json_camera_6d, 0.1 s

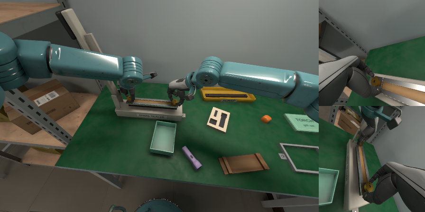R 73 -24 560, 1 67 75, -67 -55 50, 19, tips 14 23 124, 15 70 125, 7 43 71. L -143 -43 575, 0 66 75, 67 56 -49, 19, tips 15 -22 125, 16 -71 125, 6 -43 72. Base. Camera 512, 0 -66 -75
{"right": {"position": [0.073, -0.024, 0.560], "rotation": [-0.742, 0.507, -0.440, -0.671, -0.548, 0.499], "gripper": 0.019, "thumb": [0.014, 0.023, 0.124], "index": [0.015, 0.070, 0.125], "middle": [0.007, 0.043, 0.071]}, "left": {"position": [-0.143, -0.043, 0.575], "rotation": [0.741, -0.506, 0.441, 0.671, 0.555, -0.491], "gripper": 0.019, "thumb": [0.015, -0.022, 0.125], "index": [0.016, -0.071, 0.125], "middle": [0.006, -0.043, 0.072]}, "base": [0.000, 0.000, 0.000]}

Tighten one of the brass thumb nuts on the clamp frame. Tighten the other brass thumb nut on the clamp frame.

{"right": {"position": [0.073, -0.025, 0.560], "rotation": [-0.460, 0.665, -0.589, -0.888, -0.342, 0.308], "gripper": 0.019, "thumb": [0.015, 0.022, 0.124], "index": [0.015, 0.070, 0.126], "middle": [0.006, 0.044, 0.074]}, "left": {"position": [-0.143, -0.043, 0.575], "rotation": [0.457, -0.671, 0.584, 0.889, 0.342, -0.303], "gripper": 0.019, "thumb": [0.015, -0.022, 0.125], "index": [0.015, -0.071, 0.125], "middle": [0.006, -0.043, 0.074]}, "base": [0.000, 0.000, 0.000]}
